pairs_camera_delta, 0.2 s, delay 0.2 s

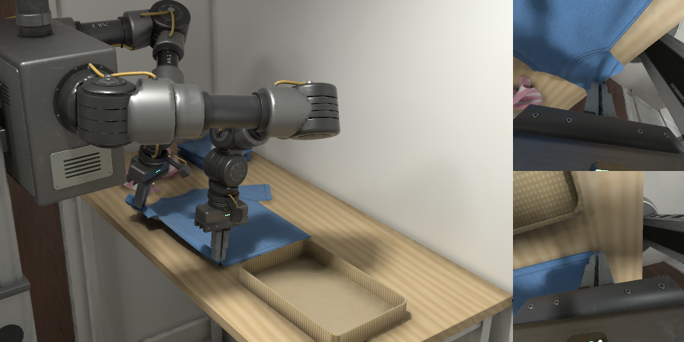R -85 186 1634, -9 94 34, -81 13 -57, 4. L -284 75 1791, -29 81 51, -47 34 -82, 4. Base. Camera 867, 0 -91 -41

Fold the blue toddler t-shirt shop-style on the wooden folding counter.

R: position x=+9 y=-10 z=+3 rotation rx=-2.6 ry=-1.5 rz=+3.4 grip=-4 | L: position x=+29 y=-27 z=+7 rotation rx=+2.0 ry=+3.7 rz=+11.7 grip=-4 | base forward=+0 left=+0 turn_left=+0.0
